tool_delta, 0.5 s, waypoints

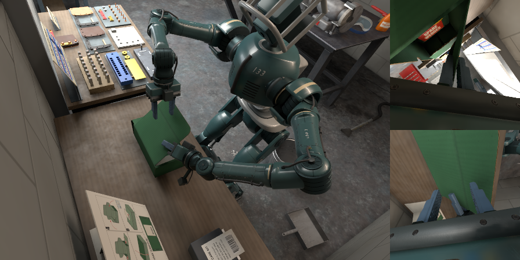R -31 658 614, 4 98 -21, 87 7 49, 53. L -9 739 533, -66 36 66, -63 -75 -21, 9. Base. Camera 1647, 10 77 64, 99 -13 0

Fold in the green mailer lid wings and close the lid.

R507527532502500499500 L500502500502500498491 B500500500
